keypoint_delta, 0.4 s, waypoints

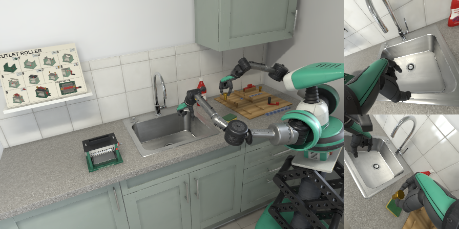R 287 645 1454, 0 100 -1, -77 0 64, 12, tips 15 28 124, 16 66 125, 6 45 63, -10 43 56, -22 42 51. L 44 747 1369, 14 99 8, 72 -5 -70, 40, tips 15 -9 124, 15 -85 125, 6 -44 74, -10 -40 66, -22 -39 60. Base. Camera 1805, -3 47 88, 100 7 0

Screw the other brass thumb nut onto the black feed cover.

R501499500490501507508501492t501512496i502488497m500500500r500500500l501500500 L501499500496501503503501497t500500500i500500500m500500500r499500500l500500500 B499509428
